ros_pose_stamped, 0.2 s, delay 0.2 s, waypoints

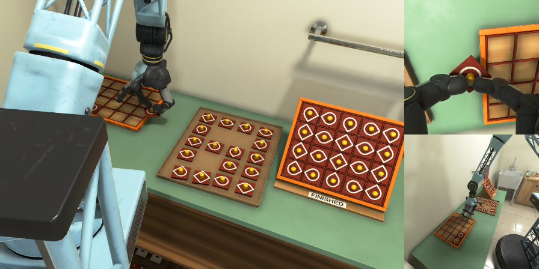R 669 -23 66, 3 7 -100, 43 90 7, 6, tips 0 -17 158, 30 111 168, 0 12 160, -30 111 168. Camera -282 -245 772, 76 4 -64, 9 -100 4
pose: {position: {x: 0.6694, y: -0.0232, z: 0.0663}, orientation: {x: 0.222, y: 0.974, z: 0.036, w: 0.007}}
gripper: {position: 0.0055}
thumb: {thumb_x: 0.0000, thumb_y: -0.0172, thumb_z: 0.1580}
index: {index_x: 0.0303, index_y: 0.1109, index_z: 0.1675}
middle: {middle_x: 0.0000, middle_y: 0.0117, middle_z: 0.1598}
ring: {ring_x: -0.0303, ring_y: 0.1109, ring_z: 0.1682}

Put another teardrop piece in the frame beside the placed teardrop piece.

pose: {position: {x: 0.6868, y: 0.0754, z: 0.0653}, orientation: {x: 0.396, y: 0.917, z: 0.037, w: 0.015}}
gripper: {position: 0.0016}
thumb: {thumb_x: 0.0000, thumb_y: -0.0153, thumb_z: 0.1573}
index: {index_x: 0.0303, index_y: 0.1115, index_z: 0.1670}
middle: {middle_x: 0.0000, middle_y: 0.0102, middle_z: 0.1585}
ring: {ring_x: -0.0303, ring_y: 0.1171, ring_z: 0.1631}
